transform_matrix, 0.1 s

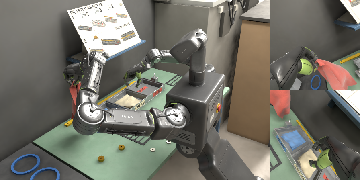R 466 -186 184, 14 5 -99, 93 33 15, 40, tips 15 20 125, 24 75 126, 6 74 126, -10 40 66, -22 39 60. L 541 197 352, 34 1 -94, -94 0 -34, 0, tips 16 -43 122, 24 -57 124, 5 -56 124, -10 -43 56, -22 -42 51. Base. Camera -305 994 915, 47 -74 -48, -86 -52 -5
right matrix: -0.335 0.932 0.138 0.466 0.942 0.331 0.047 -0.186 -0.001 0.146 -0.989 0.184; gripper: 0.040; thumb: 0.015 0.020 0.125; index: 0.024 0.075 0.126; middle: 0.006 0.074 0.126; ring: -0.010 0.040 0.066; little: -0.022 0.039 0.060
left matrix: 0.006 -0.942 0.336 0.541 -1.000 -0.003 0.009 0.197 -0.007 -0.336 -0.942 0.352; gripper: 0.000; thumb: 0.016 -0.043 0.122; index: 0.024 -0.057 0.124; middle: 0.005 -0.056 0.124; ring: -0.010 -0.043 0.056; little: -0.022 -0.042 0.051
base: 0.000 0.000 0.000

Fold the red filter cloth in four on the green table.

right matrix: -0.335 0.932 0.137 0.466 0.942 0.332 0.048 -0.186 -0.001 0.146 -0.989 0.184; little: -0.021 0.039 0.060
left matrix: 0.008 -0.942 0.336 0.541 -1.000 -0.005 0.008 0.197 -0.006 -0.336 -0.942 0.352; thumb: 0.018 -0.064 0.112; index: 0.022 -0.046 0.120; middle: 0.005 -0.045 0.119; ring: -0.011 -0.042 0.056; little: -0.021 -0.042 0.051
